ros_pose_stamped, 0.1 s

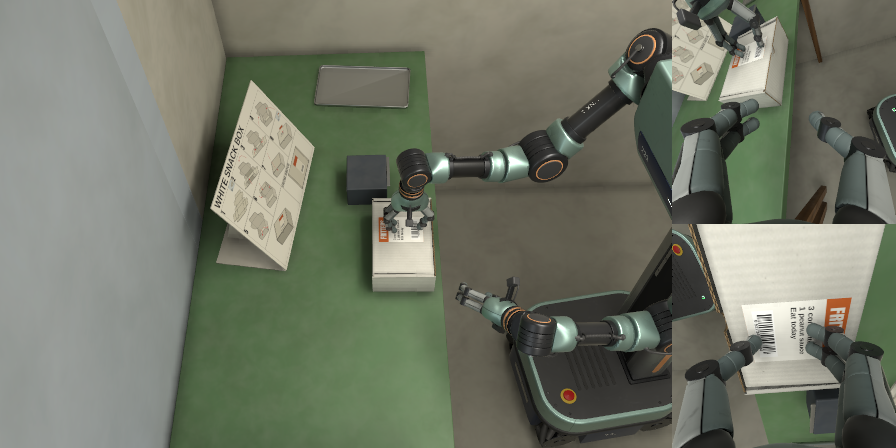R 603 -192 872, 4 -1 -100, 98 -18 4, 49, tips 0 -34 145, 12 33 147, -12 32 147. L 491 54 920, 25 -76 -60, -87 10 -48, 56, tips 0 37 145, 12 -35 146, -12 -36 147. Base. Camera 841 764 2368, -3 -55 -83, -99 15 -6
right_pose: {position: {x: 0.6030, y: -0.1925, z: 0.8724}, orientation: {x: 0.768, y: 0.640, z: 0.012, w: 0.015}}
right_gripper: {position: 0.0489}
right_thumb: {thumb_x: 0.0000, thumb_y: -0.0336, thumb_z: 0.1452}
right_index: {index_x: 0.0115, index_y: 0.0325, index_z: 0.1466}
right_middle: {middle_x: -0.0115, middle_y: 0.0323, middle_z: 0.1466}
left_pose: {position: {x: 0.4915, y: 0.0538, z: 0.9196}, orientation: {x: 0.519, y: -0.728, z: 0.428, w: 0.134}}
left_gripper: {position: 0.0555}
left_thumb: {thumb_x: 0.0000, thumb_y: 0.0370, thumb_z: 0.1453}
left_index: {index_x: 0.0115, index_y: -0.0355, index_z: 0.1464}
left_middle: {middle_x: -0.0115, middle_y: -0.0358, middle_z: 0.1467}
base: {forward: 0.0000, left: 0.0000, turn_left: 0.000}

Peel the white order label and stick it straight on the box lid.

right_pose: {position: {x: 0.6021, y: -0.1925, z: 0.8696}, orientation: {x: 0.768, y: 0.640, z: 0.019, w: 0.022}}
right_gripper: {position: 0.0514}
right_thumb: {thumb_x: 0.0000, thumb_y: -0.0356, thumb_z: 0.1452}
right_index: {index_x: 0.0115, index_y: 0.0341, index_z: 0.1470}
right_middle: {middle_x: -0.0115, middle_y: 0.0348, middle_z: 0.1470}
left_pose: {position: {x: 0.4918, y: 0.0537, z: 0.9194}, orientation: {x: 0.519, y: -0.728, z: 0.428, w: 0.134}}
left_gripper: {position: 0.0554}
left_thumb: {thumb_x: 0.0000, thumb_y: 0.0373, thumb_z: 0.1451}
left_index: {index_x: 0.0115, index_y: -0.0353, index_z: 0.1464}
left_middle: {middle_x: -0.0115, middle_y: -0.0364, middle_z: 0.1467}
base: {forward: 0.0002, left: -0.0002, turn_left: 0.000}
